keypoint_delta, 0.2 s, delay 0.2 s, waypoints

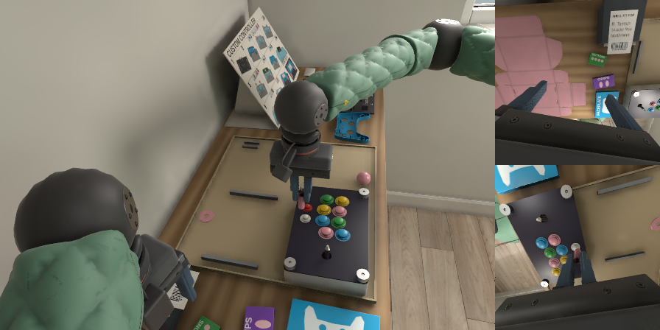R 54 510 488, 0 100 0, -96 0 27, 12. L -158 404 177, 0 100 0, 53 0 85, 110. Base. Camera 1447, -7 65 76, 99 11 0

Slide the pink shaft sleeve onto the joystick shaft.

R533500426489499504512500497 L500500500500500500500500500 B500500500
